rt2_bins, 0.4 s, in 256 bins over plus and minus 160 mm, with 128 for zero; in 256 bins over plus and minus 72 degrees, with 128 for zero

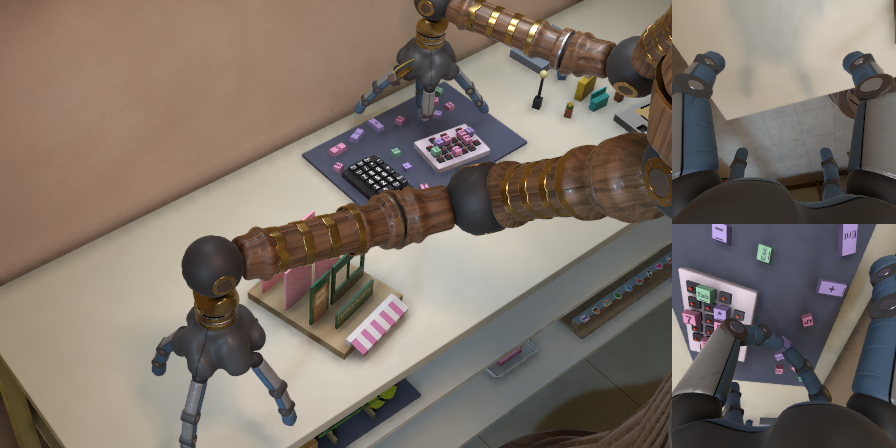R 614 -526 49, 0 0 -100, 43 -90 0, 9, tips 0 -14 163, 134 0 167, 0 14 164, -133 0 168. L 630 358 157, 0 0 -100, 0 -100 0, 195, tips 0 110 179, 110 0 179, 0 -110 179, -110 0 179. Base. Camera 151 1156 1469, 25 -65 -72, -92 -39 3

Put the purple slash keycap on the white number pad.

0 116 140 137 128 128 168 255 128 128 128 123 128 131 128 128 128 134 128 132 128 128 128 128 128 128 0 128 128 128 128 128 128 128 128 128 128 128 128 128 128 128
